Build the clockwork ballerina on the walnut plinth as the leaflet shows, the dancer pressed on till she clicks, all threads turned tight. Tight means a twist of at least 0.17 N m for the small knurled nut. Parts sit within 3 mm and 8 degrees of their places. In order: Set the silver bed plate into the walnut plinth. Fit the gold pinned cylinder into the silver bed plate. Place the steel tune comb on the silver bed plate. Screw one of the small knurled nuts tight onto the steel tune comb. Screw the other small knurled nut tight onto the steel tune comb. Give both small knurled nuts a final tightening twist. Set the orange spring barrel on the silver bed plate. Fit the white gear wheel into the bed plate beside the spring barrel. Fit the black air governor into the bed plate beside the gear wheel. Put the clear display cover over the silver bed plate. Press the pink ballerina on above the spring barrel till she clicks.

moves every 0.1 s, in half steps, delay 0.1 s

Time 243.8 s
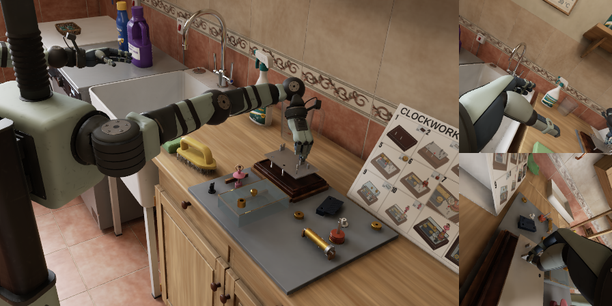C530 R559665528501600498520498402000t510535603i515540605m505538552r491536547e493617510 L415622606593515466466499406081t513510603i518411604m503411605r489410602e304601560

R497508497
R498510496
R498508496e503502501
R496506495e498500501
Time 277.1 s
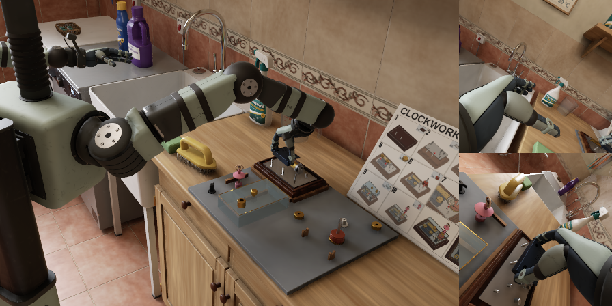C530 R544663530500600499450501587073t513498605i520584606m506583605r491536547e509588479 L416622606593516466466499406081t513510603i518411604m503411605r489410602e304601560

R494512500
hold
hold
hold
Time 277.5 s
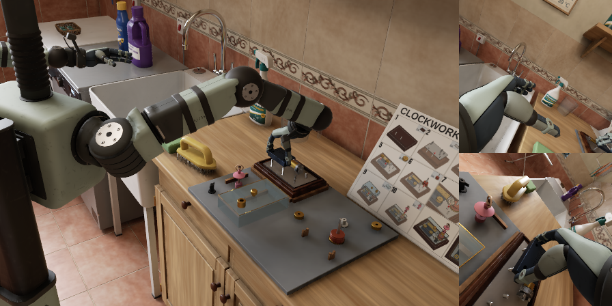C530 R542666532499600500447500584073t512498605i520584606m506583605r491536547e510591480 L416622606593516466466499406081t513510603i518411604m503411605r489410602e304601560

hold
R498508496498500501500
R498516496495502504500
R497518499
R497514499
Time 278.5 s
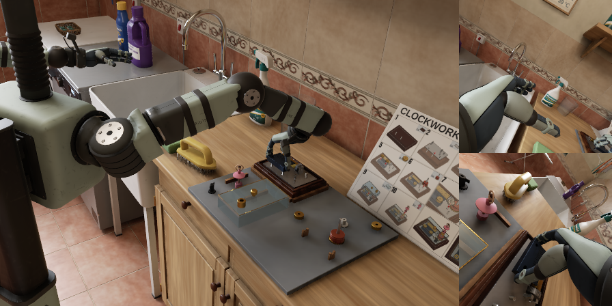C530 R542670532497600497447501585073t512498605i520584606m506583605r491536547e511594481 L416622606593516466466499406081t513510603i518411604m503411605r489410602e304601560

R497506497
R497518497
R498522496
R499516498
R497508499
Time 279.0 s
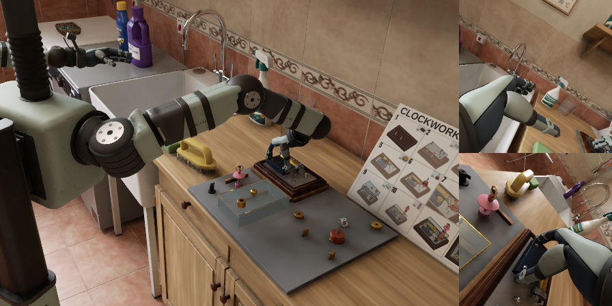C530 R542674532497600497447501585073t512498605i520584606m506583605r491536547e511596481 L416622606593516466466499406081t513510603i518411604m503411605r489410602e304601560

hold
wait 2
Rt502527500
hold
hold
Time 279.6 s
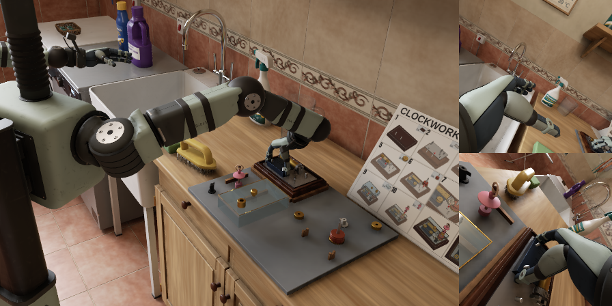C530 R542675532497600498447501585073t512498605i520584606m505583605r491536547e511597481 L416622606593516466466499406081t513510603i518411604m503411605r489410602e304601560

Rt501514501i500493501m500493500
Rt499500500i500499500m500500501
Rt500499500i500501500m500501500
hold
Rt500500501i500501500m500501499
Rm500501500
Rt500497499i500502499m500504500
Ri500503499
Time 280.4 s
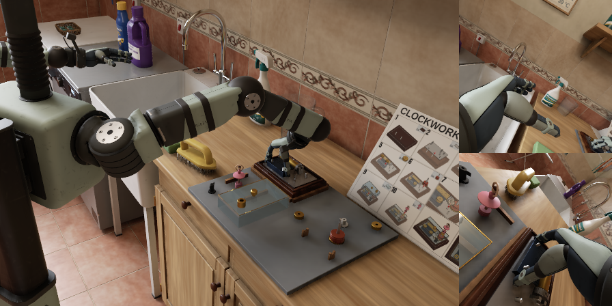C530 R542675532497600497447501585079t511494605i520586605m505585605r491536547e511597482 L415622606593516466466499406081t513510603i518411604m503411605r489410602e304601560

hold
Rt501497500i500501500r500499503
Rm500501500r500499504
Rt501498500r500499504
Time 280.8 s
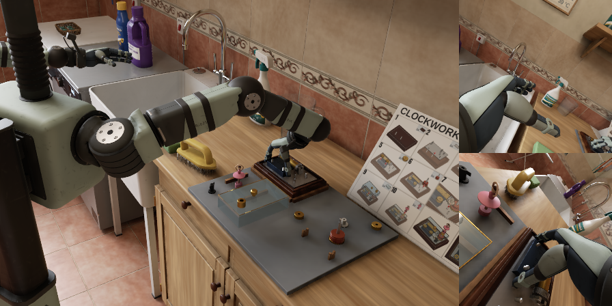C530 R542675532497600497447501585081t512492604i520589604m506589605r491536548e511597482 L416622606593516466466499406081t513510603i518411604m503411605r489410602e304601560

Ri500501500r500499504
Ri500501500r500499504
Rr500499504
hold
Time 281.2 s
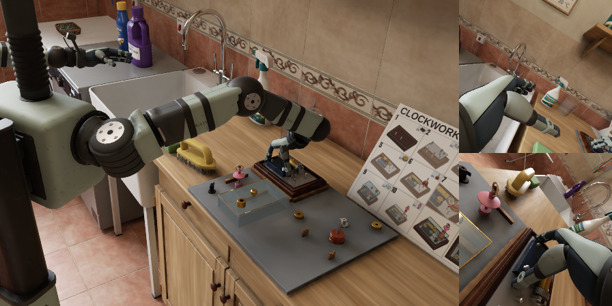C530 R542675532497600497447501585081t513490603i520589604m506589605r491535553e511597482 L416622606593516466466499406081t513510603i518411604m503411605r489410602e304601560

hold
hold
R499492498
R499480498
R499468498
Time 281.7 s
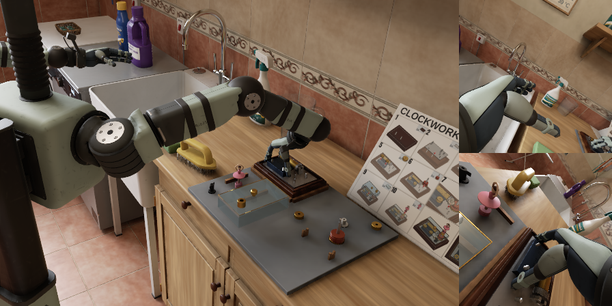C530 R542674532497600497447501585081t513490603i520589604m506589605r491534555e511597481 L416622606593516466466499406081t513510603i518411604m503411605r489410602e304601560

R497460497
R497466499
R497482499
hold
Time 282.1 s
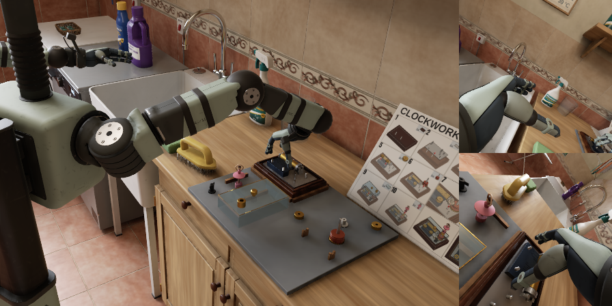C530 R542668532497600497447501585081t513490603i520589604m506589605r491534555e511593480 L415622606593516466466499406081t513510603i518411604m503411605r489410602e304601560

hold
hold
hold
hold
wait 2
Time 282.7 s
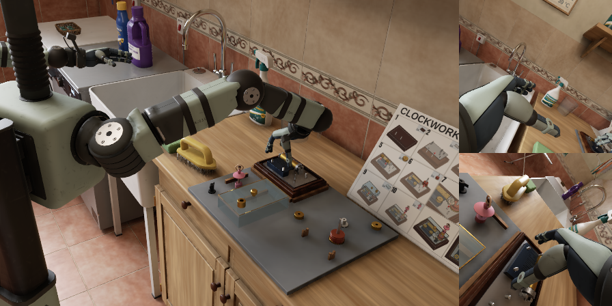C530 R542667532497600497447501585081t513490603i520589604m506589605r491534555e511593480 L416622606593516466466499406081t513510603i518411604m503411605r489410602e304601560

R498498496
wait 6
R500490478500504500500t500507501i500494501m500497500
R506482457500508500500t500511501i500491501m500494500
R510482433501512497500t500513501i500489501m500490500
